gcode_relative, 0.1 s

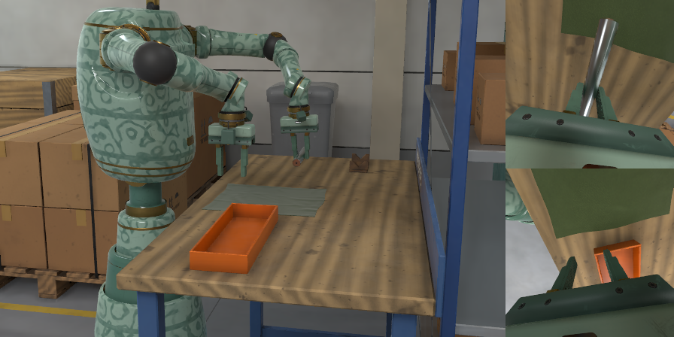R 335 -236 976, 0 -1 -100, 100 0 0, 50. L 458 144 945, 7 1 -100, -100 -1 -7, 24. Base. Camera 742 -1811 1359, -21 95 -23, 98 22 0

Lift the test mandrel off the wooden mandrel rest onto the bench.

T2 G91 G1 X-13.5 Y-20.0 Z0.0 A0.0 B0.3 C-0.1 S0.0
